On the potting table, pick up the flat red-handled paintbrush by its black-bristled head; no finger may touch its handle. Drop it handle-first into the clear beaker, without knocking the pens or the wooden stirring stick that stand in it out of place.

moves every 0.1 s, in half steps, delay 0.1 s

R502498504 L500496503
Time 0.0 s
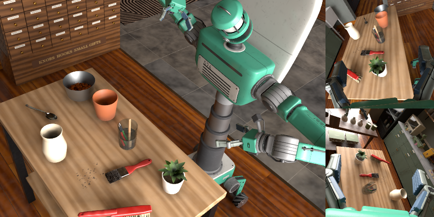C543 R527674564505538407410462480116e497682690 L574722461430541559567510573116e687732452

B505501503
B517502511
B529503518
L494502495 B532504519
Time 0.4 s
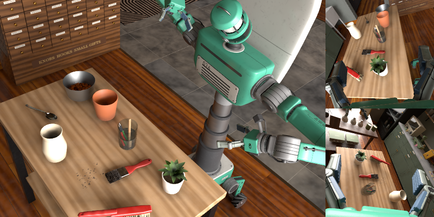C543 R525674561507537407410462478116e494682686 L575721458429541557566510575116e686732451

B524503514
hold
hold
hold
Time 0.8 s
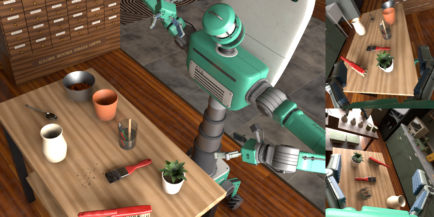C543 R519675550511538408411463474116e483682675 L572722450427541555563509577116e685732448

hold
hold
hold
hold
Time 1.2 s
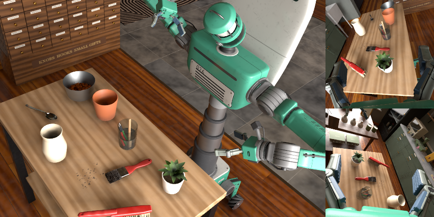C543 R518675551510538408411463475116e483682676 L572722451427541555563510577116e685732448

hold
hold
hold
R492516490503508497500
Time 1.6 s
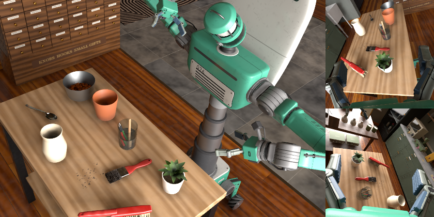C543 R519674551510538408411462475116e483682676 L572722451427541555563510577116e685732448

R485534475507516493500
R477556457511522488500
R469572445512526487500
R465582441512528487500
